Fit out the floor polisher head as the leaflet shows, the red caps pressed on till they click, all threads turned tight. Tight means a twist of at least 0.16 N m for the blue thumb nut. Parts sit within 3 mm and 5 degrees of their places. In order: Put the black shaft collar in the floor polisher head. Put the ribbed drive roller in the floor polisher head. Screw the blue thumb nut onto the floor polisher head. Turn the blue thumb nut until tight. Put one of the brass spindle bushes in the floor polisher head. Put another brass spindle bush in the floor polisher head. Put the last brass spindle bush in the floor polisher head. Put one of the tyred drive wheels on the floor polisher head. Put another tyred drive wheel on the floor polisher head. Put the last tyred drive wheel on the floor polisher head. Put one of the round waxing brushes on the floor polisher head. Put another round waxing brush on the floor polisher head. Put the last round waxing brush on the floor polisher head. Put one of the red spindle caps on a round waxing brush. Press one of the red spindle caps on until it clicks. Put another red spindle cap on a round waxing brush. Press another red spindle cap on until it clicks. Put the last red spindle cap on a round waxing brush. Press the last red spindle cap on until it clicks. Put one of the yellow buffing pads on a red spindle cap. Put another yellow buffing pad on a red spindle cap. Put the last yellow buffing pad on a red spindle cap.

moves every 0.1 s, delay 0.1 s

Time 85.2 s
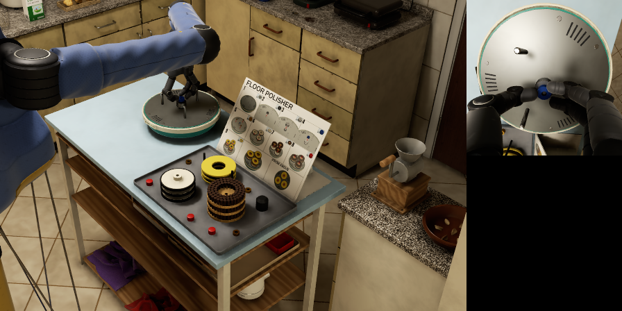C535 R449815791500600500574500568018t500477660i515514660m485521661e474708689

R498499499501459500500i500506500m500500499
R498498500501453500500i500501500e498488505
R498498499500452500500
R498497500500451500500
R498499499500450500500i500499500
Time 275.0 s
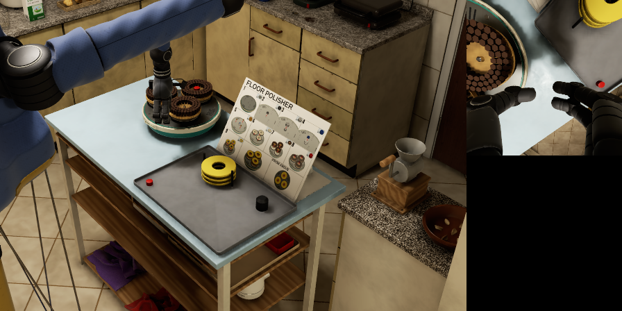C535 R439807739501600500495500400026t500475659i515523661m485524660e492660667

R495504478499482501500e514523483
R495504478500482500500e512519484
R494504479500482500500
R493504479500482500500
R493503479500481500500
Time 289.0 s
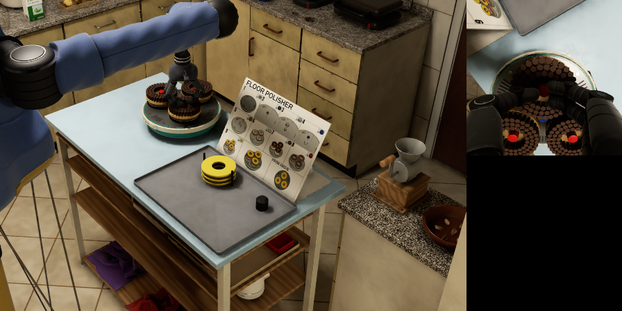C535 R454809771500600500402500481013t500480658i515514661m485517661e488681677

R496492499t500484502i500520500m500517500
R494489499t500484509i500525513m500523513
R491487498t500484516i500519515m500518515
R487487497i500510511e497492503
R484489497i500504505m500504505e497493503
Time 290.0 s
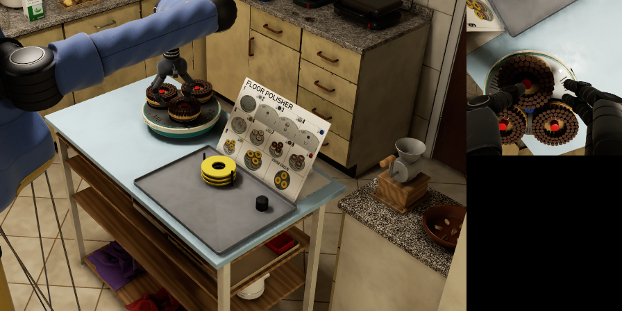C535 R444802768500600500402500481070t500453676i515546677m485546677e486676678

R495506499
R498506499
R499506499
R499506499
R498508499
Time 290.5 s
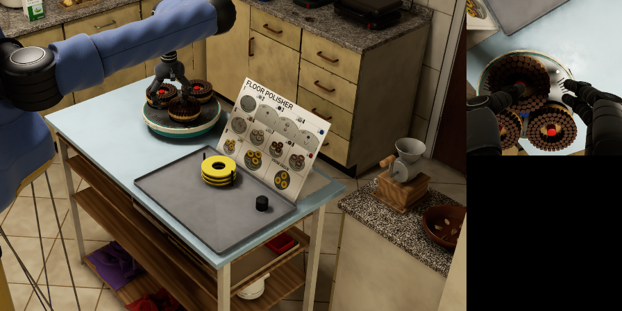C535 R442805768500600500402500481070t500453675i515545677m485546677e486679678

R498509499
hold
hold
Rt500500502
Rt500499502
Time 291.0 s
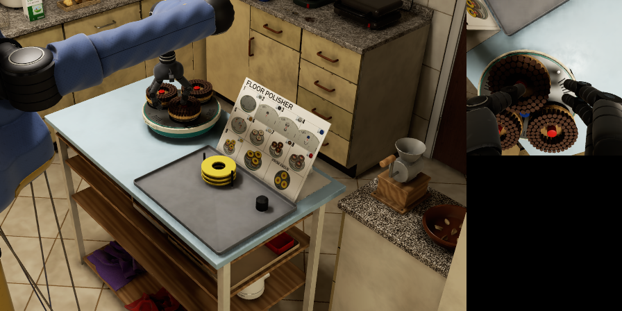C535 R442806768503600501402503481070t500453674i515545677m485546677e485679679

Rt500495503i500504501m500504501
R498504499t500484503i500512501m500512501
R499500499t500473502i500520501m500520501
R500494499t500461499i500525500m500524500
R500488499t500471498i500519500m500519500
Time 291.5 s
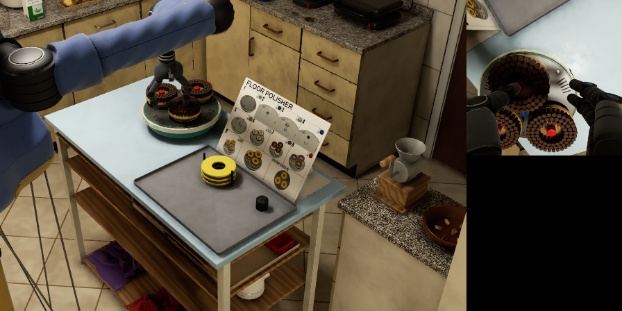C535 R442806768502600500402502481104t500435678i515561679m485561678e485679679

R499483499t500488499
R500483497t500497500
R503483491t500504501
R508482484t500505500
R515488475
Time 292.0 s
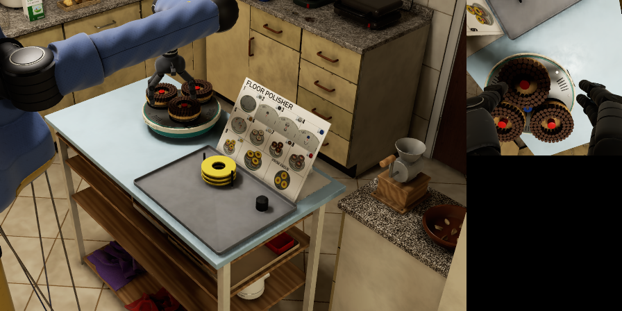C535 R444798766500600500402500481133t500420677i515575678m485576678e488675676

R521495468e521496469
R525502462e521499467
R526507459499499500500e523503462
R525511459e521507463
R525512459e520509462
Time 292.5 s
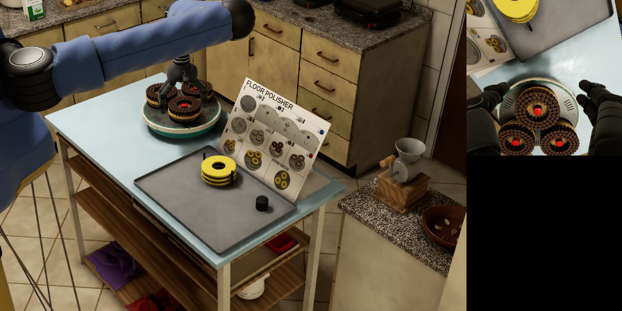C535 R457799747500600500402500480131t500422676i515576678m485576678e499673659

R526513460e519508461
R525515459e517508461
R525514460500499500500
R526515460
R525516460
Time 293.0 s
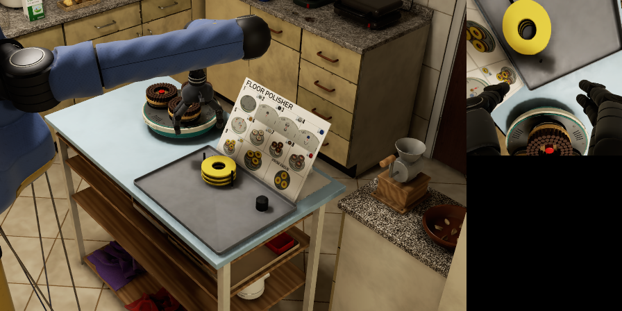C535 R472807725500600500402500479131t500422676i515576678m485576678e509677637

R525516461e511509461
R523516464e509507464
R521515467e507509467
R517514472e505509473
R513513477e504507478
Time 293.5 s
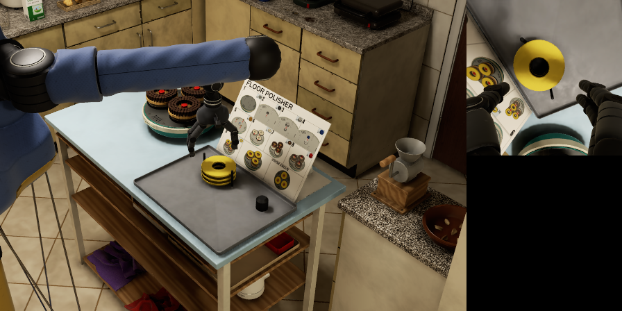C535 R485816706500600500402500479131t500422676i515576678m485576678e515681616

R509512485500499500500
R505510491
R502507496
R500504498
R498501499
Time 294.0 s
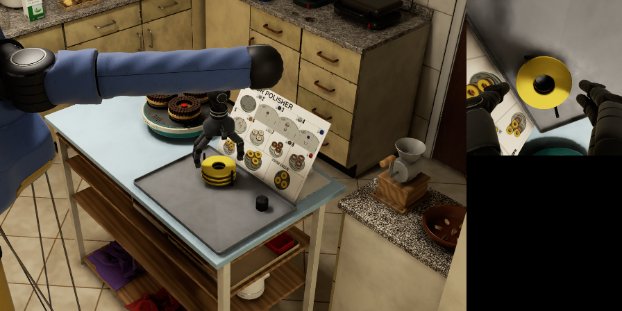C535 R489823700500600500402500478131t500422676i515576678m485576678e516684609

R498500499
hold
hold
hold
R499502500
R499507500
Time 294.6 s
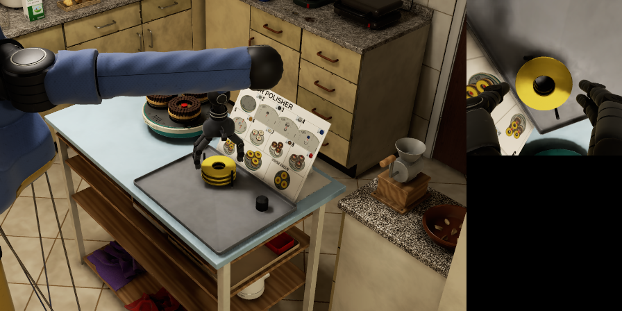C535 R489823700500600500402500478131t500422676i515576678m485576678e516685609

R499509499
R499509499
R499506500
R499503500
hold
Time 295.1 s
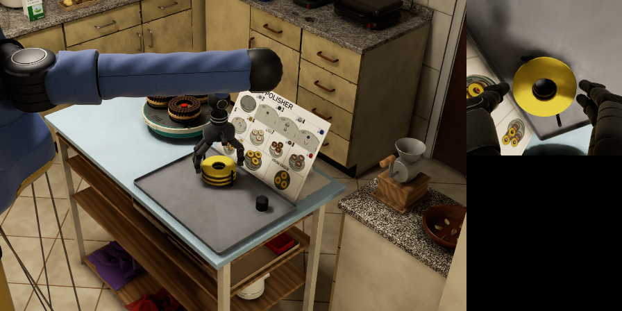C535 R490828700500600500402500478131t500422676i515576678m485576678e516687610

R498500499
hold
hold
R499498500
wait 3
Rt500504500i500496500m500496500
hold
R499498500t500504500i500496500m500496500
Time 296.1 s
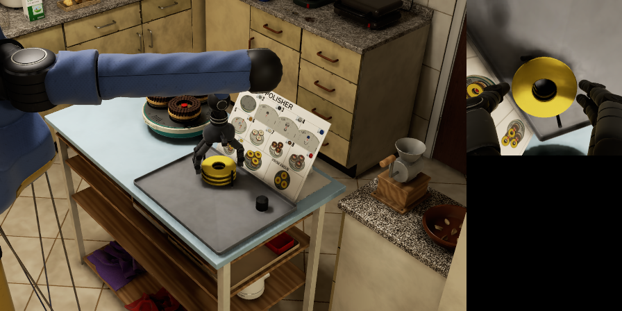C535 R490829700500600500402500478129t500423676i515575678m485575678e516687611

Rt500503500i500496500m500496500
Ri500496500m500496500
Rt500502500i500496500m500496500
Rt500498500i500501500m500495500
Rt500499500i500499500m500499500
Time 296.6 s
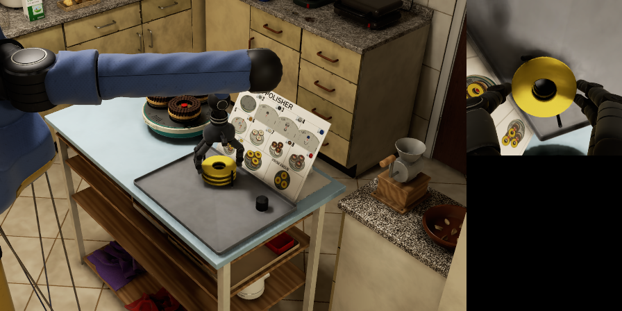C535 R490829700500600500402500478119t500428676i515569678m485569678e516687611

Rt500504501i500497500m500499500
Rt500509502i500494501m500497501
Rt500510501i500494501m500495501
Rt500508501i500494501m500494501
R498497499t500508501i500492501m500493501
R498493499
R499487500
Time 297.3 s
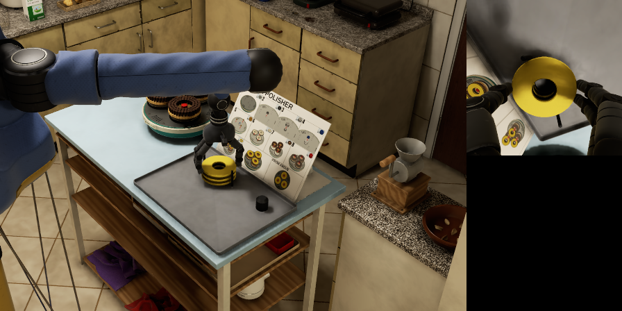C535 R490828700500600500402500478117t500429677i515568678m485568678e516687610

R498478501
R496470504
R493463509e499482504
R490460514500498500500e498480509
R485460523500495500500e497483516
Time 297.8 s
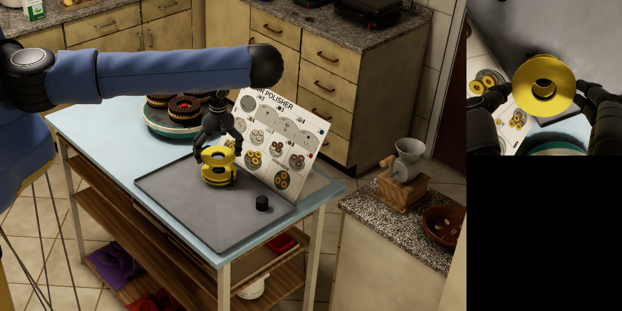C535 R489816701500600501402500478116t500429677i515568678m485568679e516682609

R479464530501493500500e495485524
R476470538501491500500
R474478541501491500500
R473485544502491501500
R471490544502491501500e488497542
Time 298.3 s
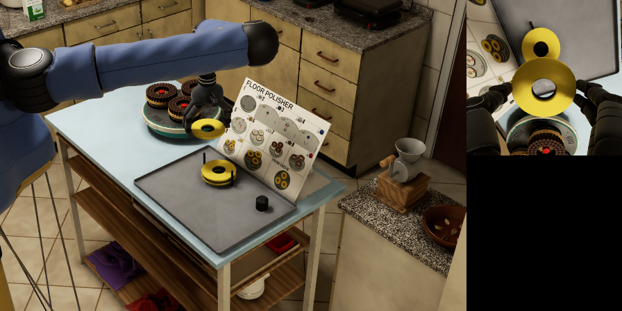C535 R478799719499600503406500465116t500429677i515568678m485568679e513673623

R471494544502492500500e487497542
R471496545502492500500e484499544
R471497544502491501500e483502542
R471496544502491501500e483501539
R471497544503491501500e482503538
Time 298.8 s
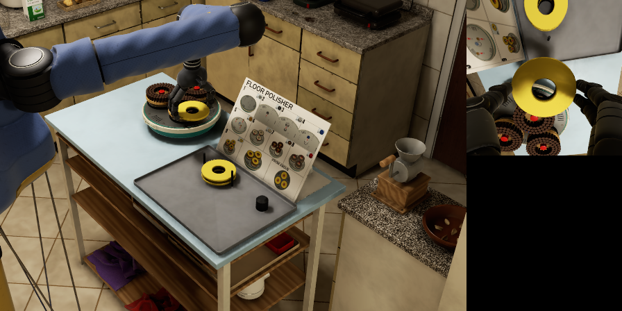C535 R463796744497600505413500450116t500429677i515568678m485568679e505671647

R471498545503491501500e479504540
R472498545502492501500
R471497545502492501500
R471498545502491501500
R472499544503491500500
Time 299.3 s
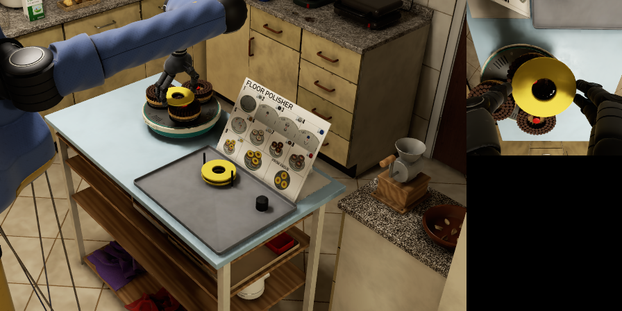C535 R447796769494600507423500437116t500429677i515568678m485568679e492672669

R473500541503492500500e473503534
R475501538502493501500
R479502532502494501500
R483504526502496500500
R487505518501498500500
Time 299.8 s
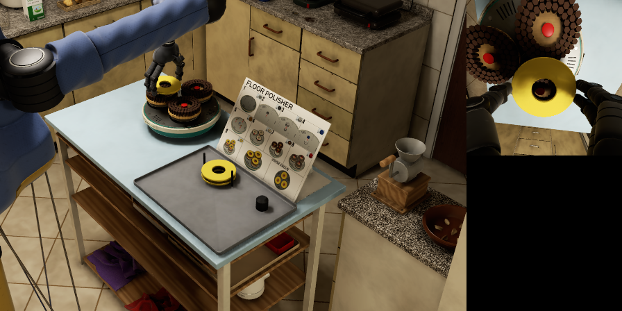C535 R434797790491599508433500426116t500429677i515568678m485568679e478674687

R491505511501499500500
R495505505
R498504501
R499502500
R498501500
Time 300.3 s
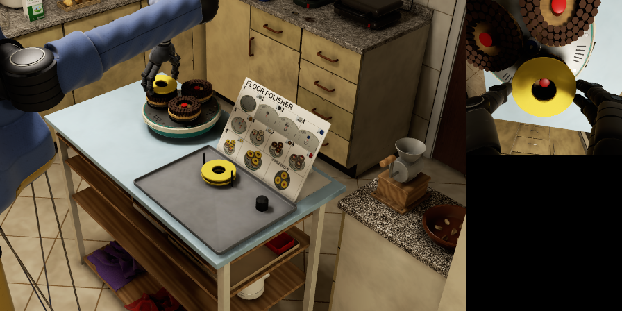C535 R430801796491599509434501424116t500429677i515568678m485568679e473677692

hold
R498499499
hold
hold
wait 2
R498501499500500501500
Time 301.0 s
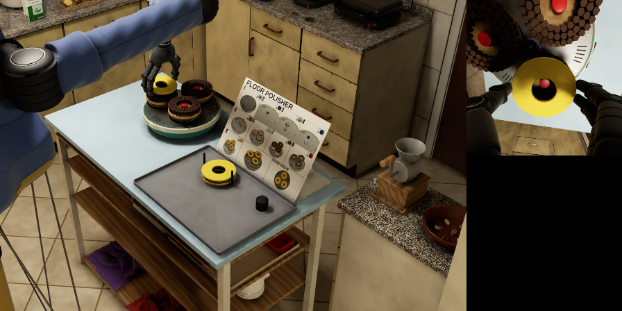C535 R430801796491599509434501424116t500429677i515568678m485568679e473677692

R497503499
R498503499
R498502500
hold
R499500499
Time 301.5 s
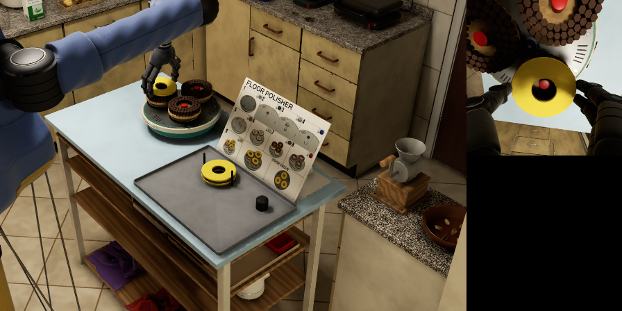C535 R430803796490599509434500425116t500429677i515568678m485568679e473679692

hold
R500499498
R500498498
R500499498499500499500
R499499499497500497500
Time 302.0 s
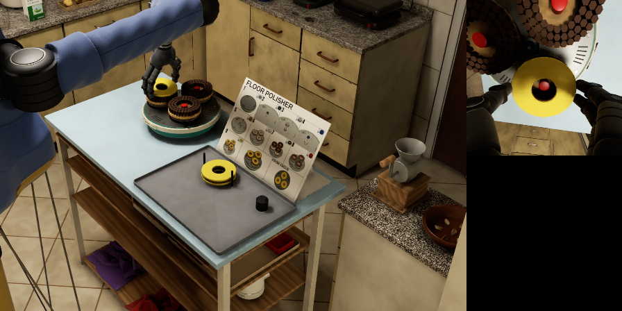C535 R430803796490599509434500424116t500429677i515568678m485568679e473679692

R497500501495500495500
R497501502495500494500
R497500501496500494500
R497500500497500495500
R498501500498500497500
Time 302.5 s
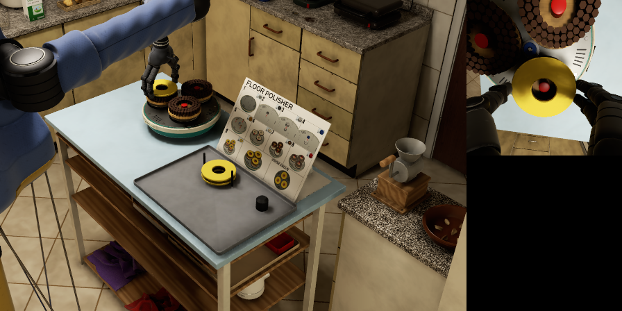C535 R430804796497600502434500424116t500429677i515568678m485568679e466677698

R498502500499500498500
R498502500
hold
hold
hold
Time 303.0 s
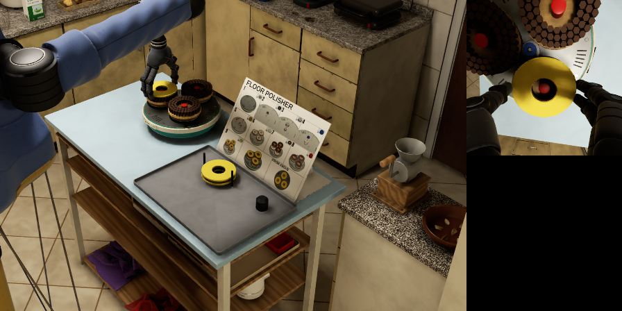C535 R430806796500600500435500424116t500429677i515568678m485568679e463678701

Rt500506500i500495500m500495500
R499497499t500502500i500498500m500498500
Rt500499500i500501500m500501500
R498497499t500498500i500502500m500502500
R498497500t500497500i500503500m500504500
R499495500t500496500i500504500m500505500
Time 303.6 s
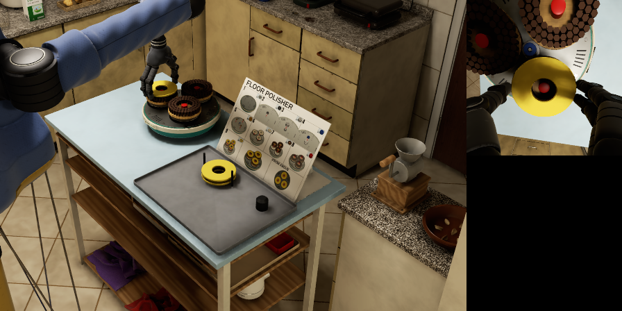C535 R430805796500600500435501424120t500427677i515570678m485569678e463677701

R499491499t500496500i500505500m500505500
R499487498i500504500m500504500
R501480495i500503500e502490498
R504476490e507485493
R511479480500504501500e517486484
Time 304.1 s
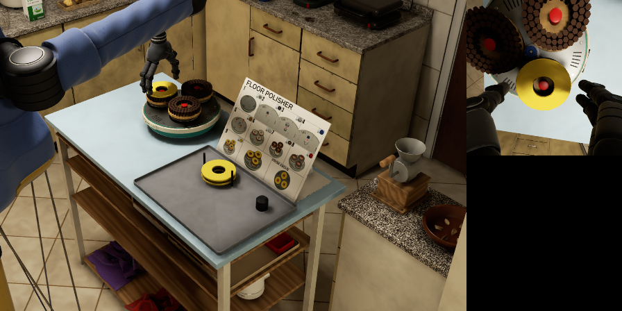C535 R431798795501600501435501424131t500422677i515575678m485575679e464674700

R518487468499509501500e527495475
R523494460499511500500
R525501457499512500500
R525505456499513500500
R525507457500514500500
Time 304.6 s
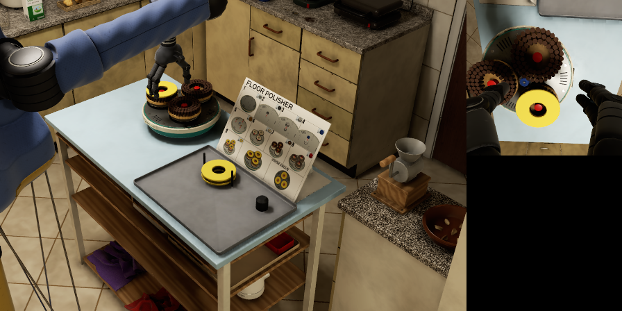C535 R443795776500600501422501437131t500422677i515576678m485575678e479670685

R524509457500513500500e528508465
R524511456499513501500e527508463
R525511457499513501500e526510462
R525511457499513500500e525511461
R525511457499513500500e522510462
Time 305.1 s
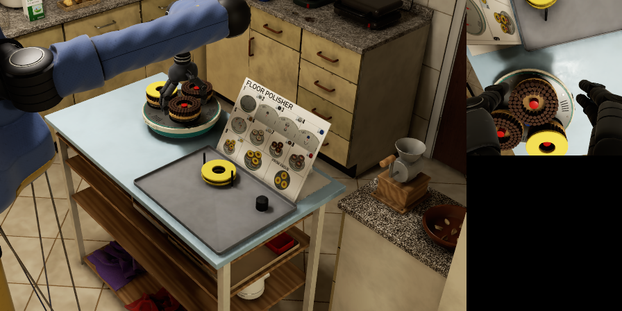C535 R457801753500600501409500459131t500422677i515576678m485575678e496673663

R524512457499513500500e520511462
R524511458500513500500e519510460
R524511457500513500500
R525512457499513500500
R524513457499513500500
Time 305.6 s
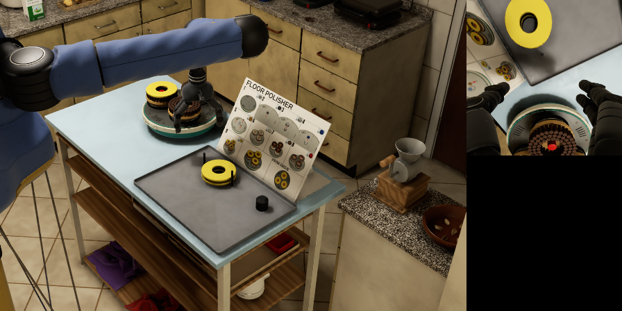C535 R472808730500600501401500483131t500422677i515576678m485575678e508678641

R524514458500513500500
R523515459500513500500e511510458
R522516462500513500500e508509463
R519517466499511500500e507511468
R515518473499508500500e504511477
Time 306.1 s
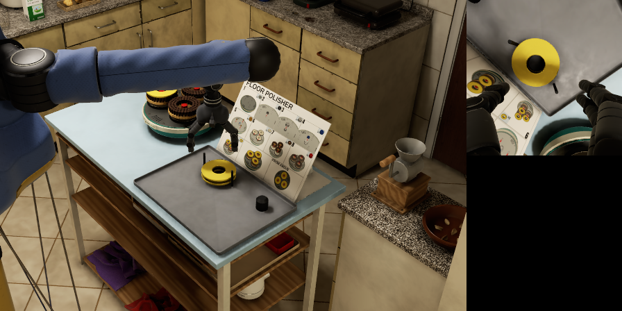C535 R485817708500600500400500508131t500422677i515576678m485575678e515683618

R511519480500505500500e503510484
R506516487
R502512493
R500507497
R499505498
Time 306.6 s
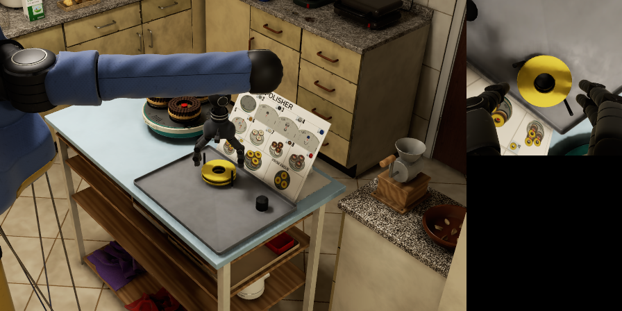C535 R490826700499600500401499514131t500422677i515576678m485575678e516688609

R499502499
R499500500
hold
hold
R498502500
R498506499
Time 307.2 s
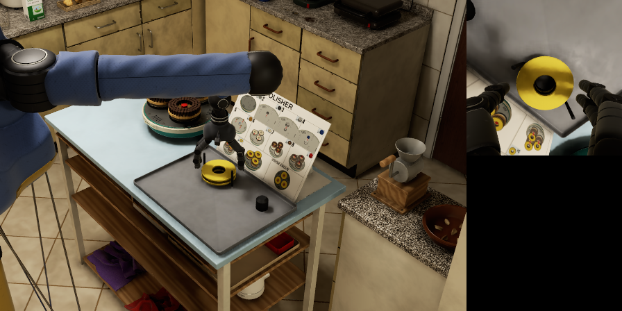C535 R490828700499600500401499514131t500422677i515576678m485575678e516689610

R498509499500501499500
R498509499
R498507499
R498503499
R498500499
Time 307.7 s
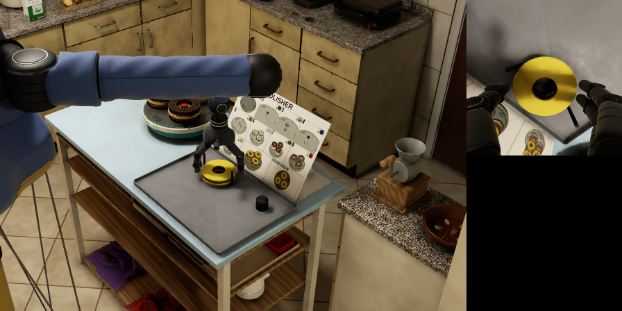C535 R490833700500600500401500514131t500422677i515576678m485575678e516691611

R498499499
R498499500
hold
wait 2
Rt500507500i500496500m500496500
hold
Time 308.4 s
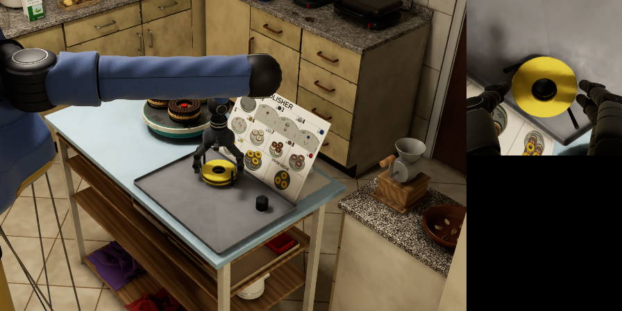C535 R490833700500600500401500514131t500422677i515575678m485575678e516692611

Ri500496500m500496500
Ri500496500m500496500
Ri500496500m500496500
Rt500497500i500496500m500496500
Rt500499500i500501500m500501500
Rt500504500i500499500m500499500
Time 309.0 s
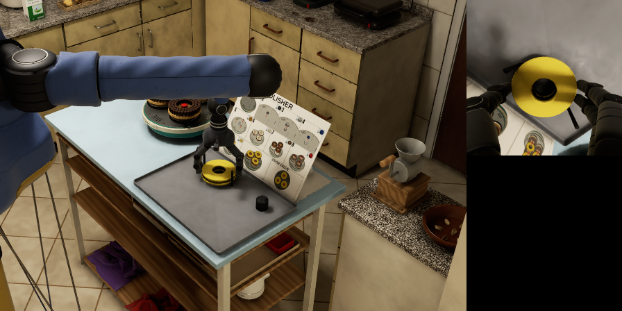C535 R490833700500600500401500514119t500427677i515569678m485569678e516692611

Rt500509501i500495501m500495501
Rt500509501i500493501m500493501
Ri500492501
Rt500508501m500493501
R498497499
R499493499m500494500
R499487500
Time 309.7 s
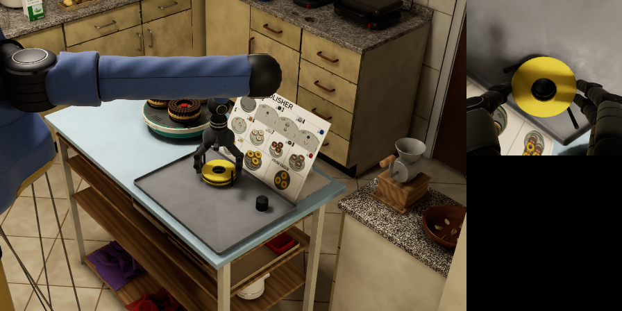C535 R490833700500600500401500514117t500429677i515568679m485568679e516691611

R498478500
R498471501e501486495
R498464506e500483497
R496458512500500500500e500482502
R493457521500502500500e499484509
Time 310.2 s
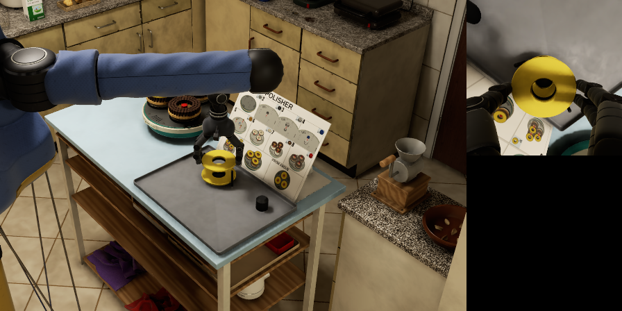C535 R489821701500600501401500514117t500429677i515568679m485568678e517685608

R492460529501505500500e497485517
R490466537501506499500
R488471544502506499500
R487480546501507499500
R487486548502507499500
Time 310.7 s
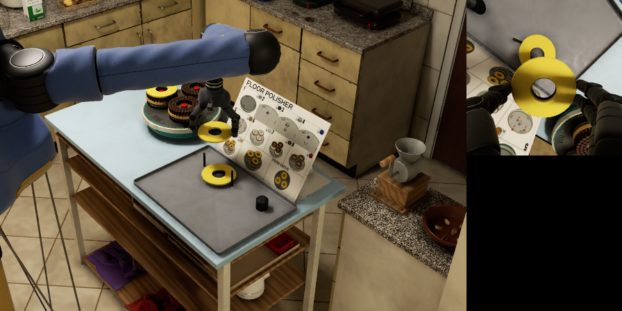C535 R485801718501600503403500522117t500429677i515568679m485568678e514677619

R487491550502506499500e488499543
R486493550502506499500e486499544
R486495550503506499500e485502542
R486496549503506499500e484503540
R486495550503506499500e482504541
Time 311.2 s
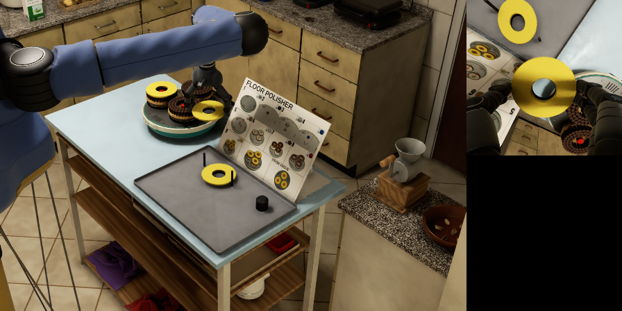C535 R479797745502600506406500534117t500429677i515568679m485568678e507676643

R486495550503506499500e479504543
R486496550503506498500
R486496550503506498500
R486497550502507498500
R487498550503507498500
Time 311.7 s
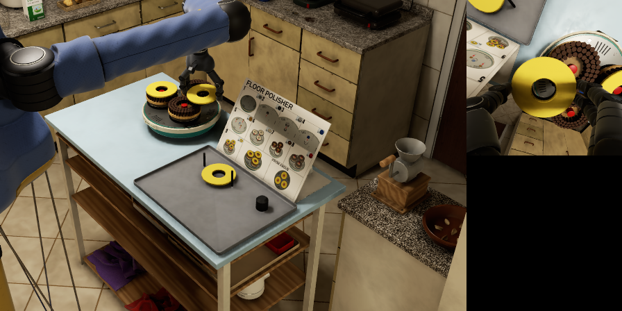C535 R471796773505599509411500545117t500429677i515568679m485568678e495677666

R487499547503506499500
R488500542502505499500e470506537
R490501536502504498500
R491502529502503498500
R494505520
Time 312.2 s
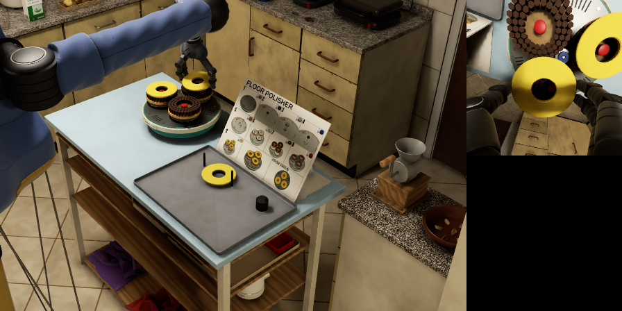C535 R465796798507599511416500555117t500429677i515568679m485568678e479680686

R496506512
R498505506
R499503502
R499502499
R498500499
